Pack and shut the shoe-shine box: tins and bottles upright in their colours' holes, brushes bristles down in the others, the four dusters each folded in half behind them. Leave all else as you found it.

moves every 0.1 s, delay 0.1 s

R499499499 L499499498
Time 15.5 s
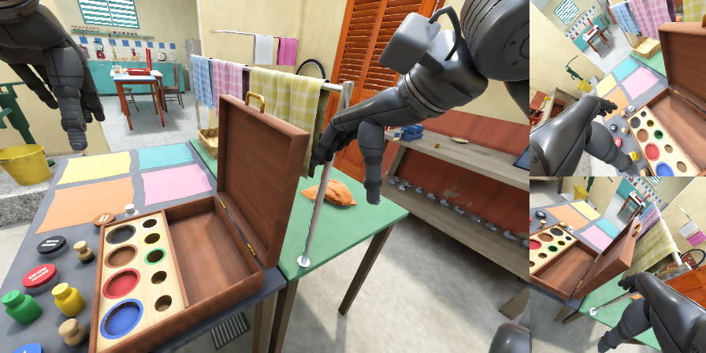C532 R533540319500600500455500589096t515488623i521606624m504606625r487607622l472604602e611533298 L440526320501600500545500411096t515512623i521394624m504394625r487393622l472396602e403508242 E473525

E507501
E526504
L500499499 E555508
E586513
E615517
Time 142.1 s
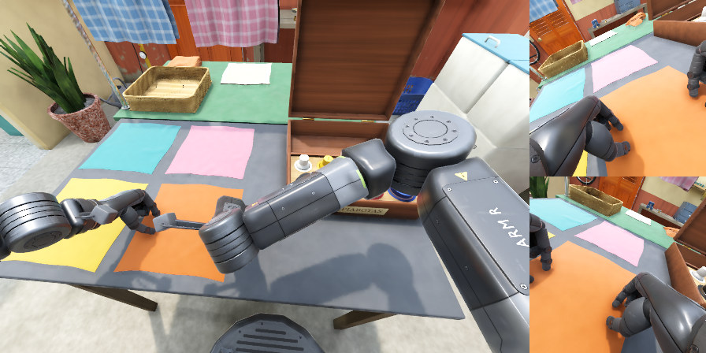C550 R471617309472596504508499600010t515523625i516554626m506543574r490540566l479539560e556553305 L428617314528596499492501400014t515480625i516445626m506456575r490460566l479461559e362553233 E505542

Rt500509499i501494498 Lt500491499i500504499
Lt501479496i502512495m500500498r500500499l500500499
Rt500509499 Lt502467490i504522488m500500497r500500497l500500497
Rt500509499 Lt503459484i506528482m500500497l501500497
Rt500509499 Lt503469486i505522485m500500497r500500497
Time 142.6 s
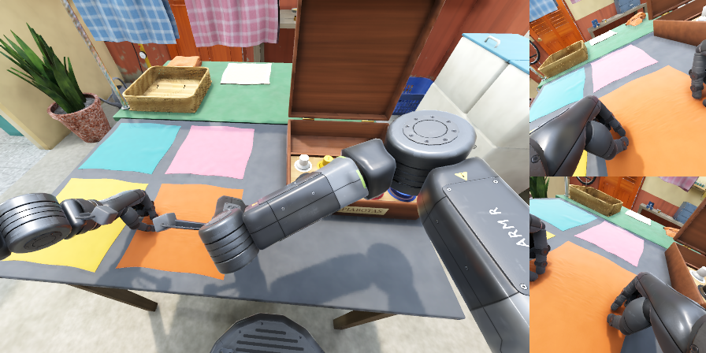C550 R471617309472596504508499600003t515527625i517547624m506543574r490540566l479539560e556552305 L428618314528596499492501400000t516469624i519460621m506456573r490460565l479461558e362553233 E505542

Rt500510499 Lm500500497r500500497l501499498
Rt499509499i499504501 Lt504470487m500500497l500500498
Rt499510499 Lt504469487i505523485m500500497r500500497l500500498
Rt499510499i499504501 Lt504469486i505523484m500500497l500500498
Rt500510499 Lt504468486m500500497r500499497l500499498
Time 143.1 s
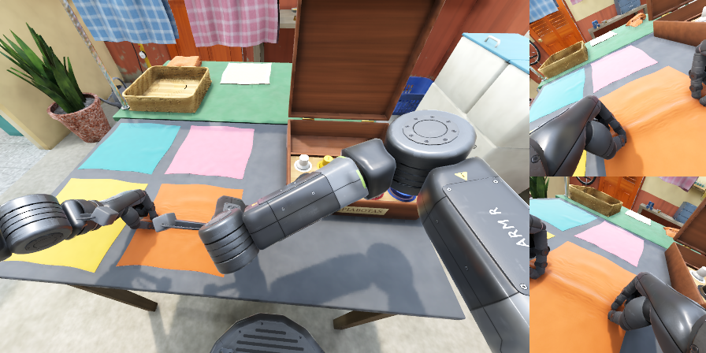C550 R471617309472596504508498600000t515533626i517550625m506543574r490540566l479539560e556552304 L429618314528596500492502400000t515468623i519460621m506456568r490460560l479461555e362553233 E505542

Rt500512498 Lt505466485i506524483m500500497l500499498
Rt500511498i500501500 Lm500500497
Rt500512496i501495498 Li505523483m500499498r499499498l500499499
Rt501523490i503482492m500500498r500500498l500500498 Lt505465485l500499499
Rt503533483i506471484m500500497r500500497 Lm500499499r499499499
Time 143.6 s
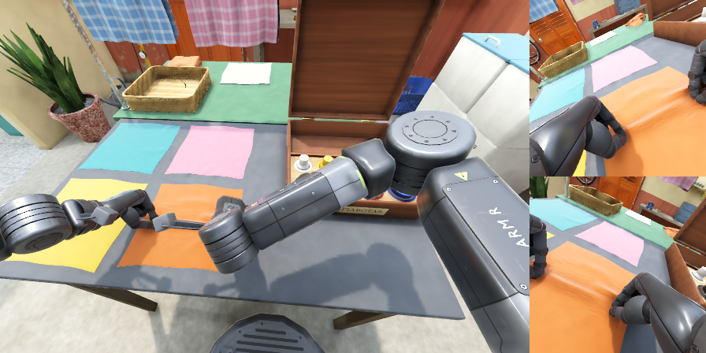C550 R471618309472596504508498600000t516541626i517552625m506543574r490540566l479539560e556552304 L429618314528596500492502400000t514467623i519461621m506456564r490459557l479459552e362553233 E505542

Rt504535481i506468481m500500497l501500497 Lr500498499l500499499
Rm500500497r500500497
Rm500500497r500500497l501501497 Lt505465484
Rm500500497
Rm500500497r500501497l500500498 L499502501500500501500
Rm500500497l500500498
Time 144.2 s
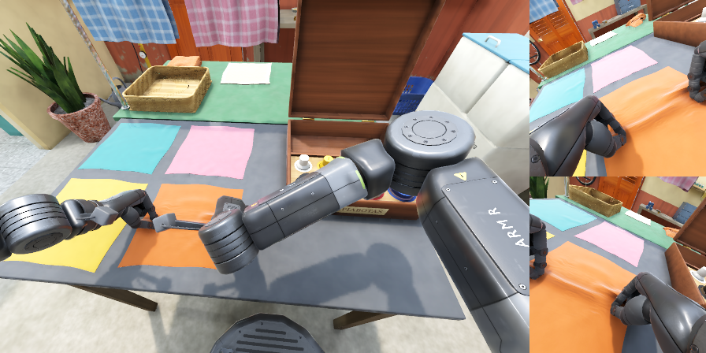C550 R471618309472596504508498600000t515543624i517551625m506543568r490540561l479540555e556553304 L429617314528596500492502400000t514467624i519461621m506455563r490457556l478458551e362553233 E505542

Rm501500497r500501497l500500498
R501500501m501500497l500501498 L501500501500500500500
Rr500501498
Rm500501498l500501499
R501500500r500501499l500501499 L500500500
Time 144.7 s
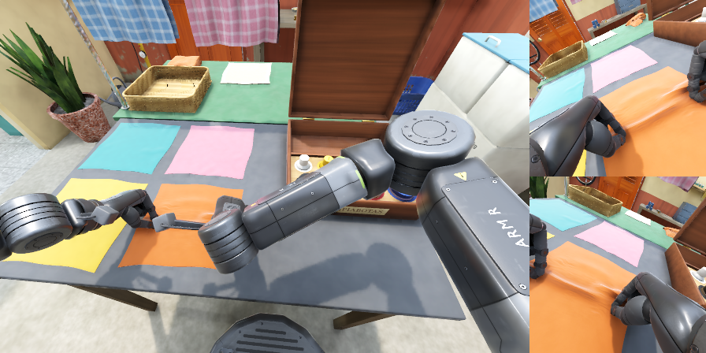C550 R471618309472596504508498600000t514543624i517551625m507543564r490541557l478541552e556552304 L429617314528596499492501400000t512466624i519461621m506455563r490457556l478458551e362553233 E505542

Rm500501499r500501499
hold
Rr500501499
Rt505532483i506471483 Lt507469486i505522484
R502501500t503516492i503486493m500500503r500499502l501500501 L499501501t505482494i501506496m500501503r500501502l500501501
Rt501488500i499512500m499498507r500499504l501498505 L498501501501500501500t503505500i497478504m500501506r500502506l501502506
Rt500474501i497526501m499498508r500499506 L499501501t502519501i496464504m500502508r500504508l501503507
Rt499473501i495526501m500499507r500499505l500498506 Lt501522501m500501508r500502507l501502507
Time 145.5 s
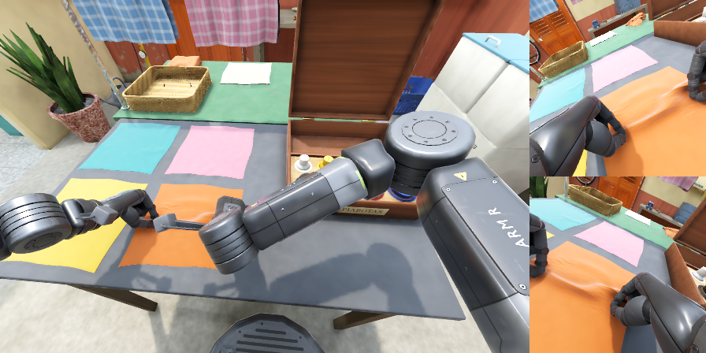C550 R472618309473596504508498600000t516542624i520552625m507544566r490542558l479541553e556553304 L428618314528596500492502400000t514466623i518455623m506456566r490458558l478459552e362553232 E505542

Rt499475500m500500503r500500502 Lt500522501i498481501m500500505r500501505
Rt499480499m500501503r500500502 Lt500519500i500493500r500500502
Rt499484499r500500502l501500502 Lt499516500m500499501r500500501
Rt499488500i500503500 Lt499513500m500500501
Rr500500502
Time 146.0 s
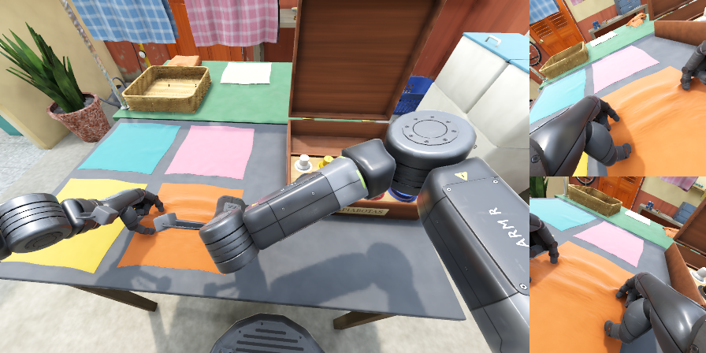C550 R472618309473596504508498600032t516513623i515577626m506543574r490541564l478539559e556552304 L428617314527596500492502400031t516486624i515422626m506457574r490460566l479461559e362553232 E505542

Rt499502501i500495499r500499502 Lt498507500
Rt500518499i501482497m500500498r500500499l500500498 Lt498506500
Rt501532495i503470492m500500497r500500497 Lt498505500
R501501500501500500500t499505501i499507501m500500499r499500500l500500499 Lt498504501
Rt499492501i499518503m500500502r500500502l500500501
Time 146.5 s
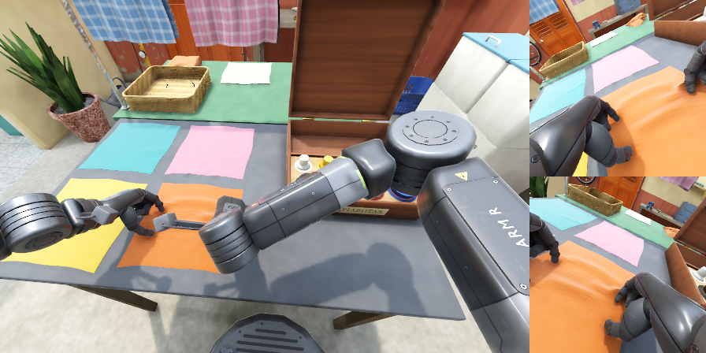C550 R472618309473596504508498600013t516524623i516560622m506543572r490541564l479539558e556553304 L428617314527596500492502400034t516488624i515422626m506457574r490460566l479461559e362553233 E505542

Rt499484503r500500502 Lt497503501
Rt499486501r500500501 Lt497502500
Rt499487501 Lt497501500
Rt498487501 Lt497501500
Rt498488501 Lt497500500
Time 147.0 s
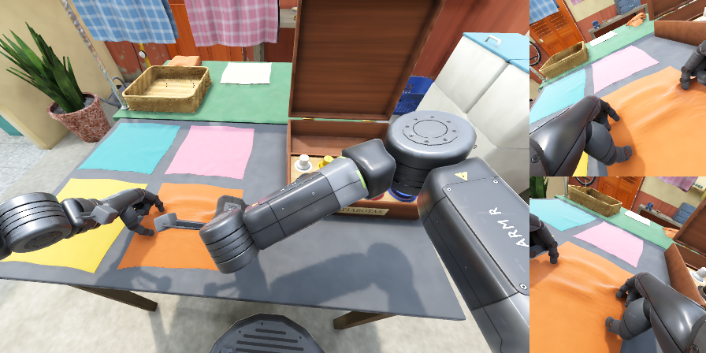C550 R472618309472596505508498600025t516520624i515577625m506543574r490540566l479539559e556552304 L428617314527596500492502400033t516488625i515422626m506457574r490460566l479461559e362553232 E505542

Rt498489500
Rt497489500 Lt497499500
Ri499501500
Rt497490500i499502500 Lt497498500
hold
Lt497498500
Ri500503500 Lt497497500
Ri500504501 Lt496497500
R501502498501499500500 L500502499502500500500
R500501497504499500500e497507500 L500502499505500500500t496496500
R500501497505500500500t497490501e496511500 L500502499506500500500
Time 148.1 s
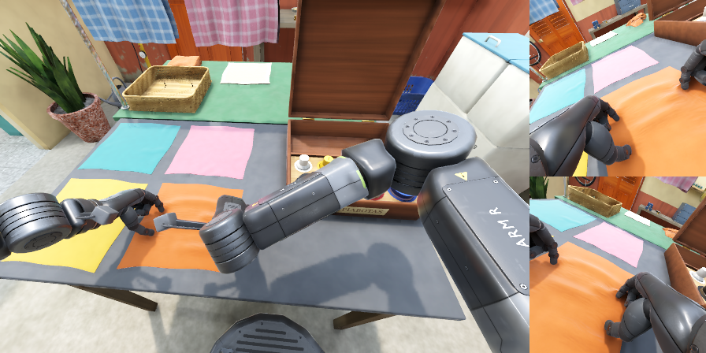C550 R472618309472596505508497600029t515516624i515577626m506543574r490540566l479539559e556552304 L428617314528596500492503400032t515486625i515422626m506457574r490460566l479461559e362553232 E505542

R500502497505500499500i500503500e496512500 L500502499506500499500t496495499
R500502497504500499500e498512500 L500502499
R500503496t497491500i500500499e498513499 L500503499502500500500
R500504495i500498500e499513499 L500503499t497495499
R501504493i500498500e499513499 L500503498
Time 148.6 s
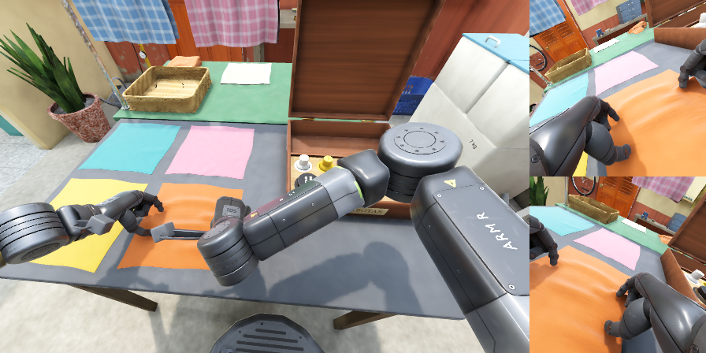C550 R471617309473595512508490599031t515516625i515580626m506543574r490540566l479539559e555558304 L428617314528596507492509401031t515485624i515422626m506457574r490460566l479461559e362553230 E505542

R500504492e498513499 L500502498
R500503491e497514499 L500502497
R499503490e497514498 L499502496
R500503490t497488500e497514498 L499502496t497499501
R500503490t497487500e497513498 L500501496
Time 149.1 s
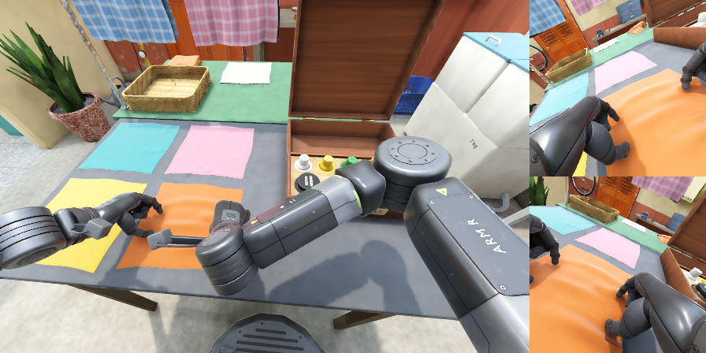C550 R471617306473595512509490599028t515518625i515578626m506543574r490540566l479539559e555564303 L428617312528596507492509401026t515480623i515422626m506457574r490460566l479461559e362552227 E505542

R500503491e497513498 L500501496t497503501
R500503493t497487500e498513497 L500502497501500500500t497506501
R500503494t497487500e499513497 Lt497508501
Re499510498 Lt496509501
Rt497486500 Lt496511501
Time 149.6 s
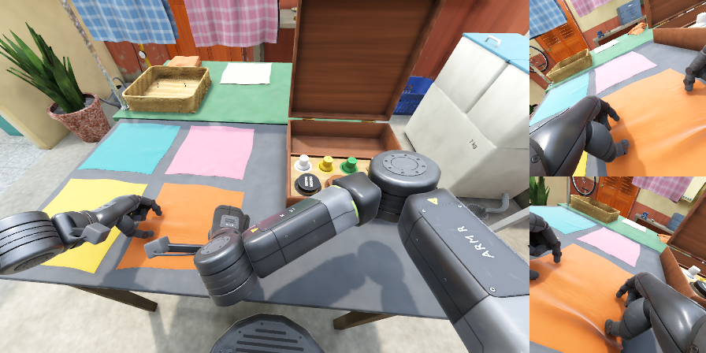C550 R471617304473595512508490599028t515517625i515578626m506543574r490540566l479539559e555570302 L428617311528596508492511401022t515477624i515422626m506457574r490460566l479461559e362552226 E505542

Rt497486499 Lt496512501
Lt496514501
Lt496515501
R500503497 Lt496516500
Lt496517500
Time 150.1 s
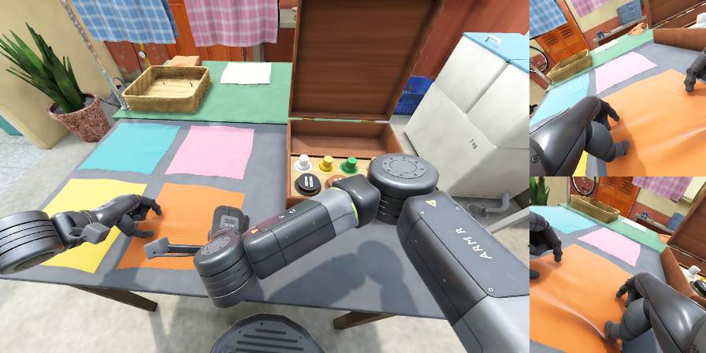C550 R471617303473595512509490599031t515515624i515578626m506543574r490540566l479539559e555571302 L428617311528596508492511401024t515478624i515422626m506457574r490460566l479461559e362552226 E505542

R501501497 L500501497t496518500
R501498499498499500500 L500498498498500500500t496517500
R501495502496500500500t497490501 L500496502496500501500t496515500
R502494507494500501500t499499501 L502495508494500501500t497509499
R502496510492500501500t502509501 L503496511492500501500t502495500
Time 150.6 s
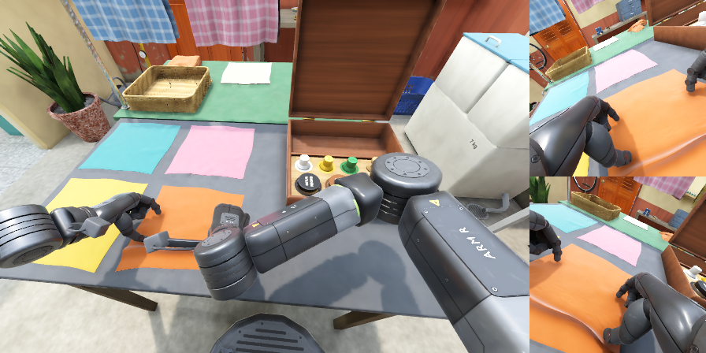C550 R471616304473596508508494599042t512504624i515578626m506543574r490540566l479539559e556570302 L428616312528596504492506400041t512496624i515422626m506457574r490460566l479461559e363552227 E505542

R502499510491500501500t502511500 L504498511491500501500t503489500
R501501507492500501500t502509500 L503501508492500501500t503489500
R501503503495500501500 L502503503495500500500
R501504500 L501504500498500500500t501497500
R501504499 L501504499
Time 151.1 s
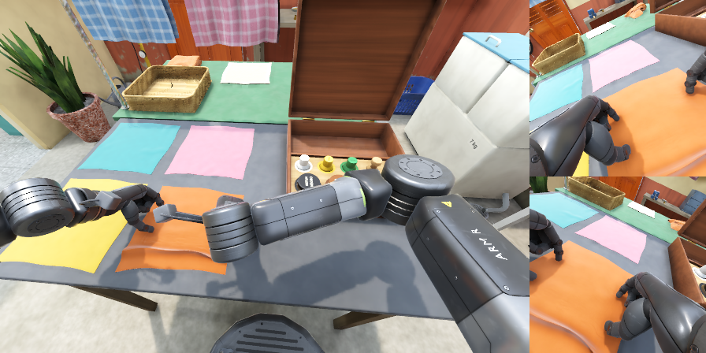C550 R472617307471596496508507599030t515515625i515578626m506543574r490540566l479539559e561571301 L429616315527596491492493401031t514485624i515422626m506457574r490460566l479461559e363553236 E505542

R501503499500500500500 L501503499
R501502499 L500503499
R501503499 L500503499499500500500
hold
Li499499500
